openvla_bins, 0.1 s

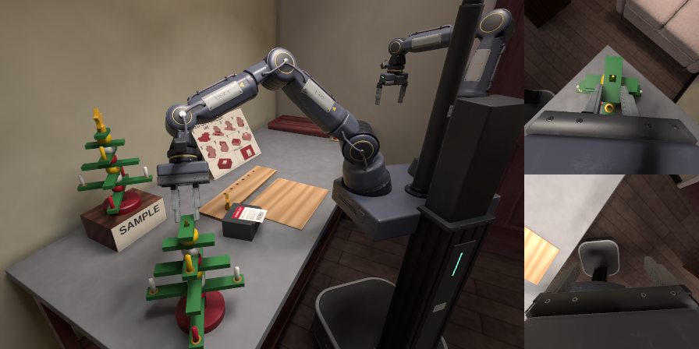R 574 -331 1253, 1 89 45, 96 -14 24, 110. L -169 95 625, 11 99 -13, -99 9 -14, 29. Base. Camera 656, -1 -89 -45

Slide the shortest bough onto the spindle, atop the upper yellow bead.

128 128 128 128 128 128 255 128 128 129 128 128 128 91 128 128 128
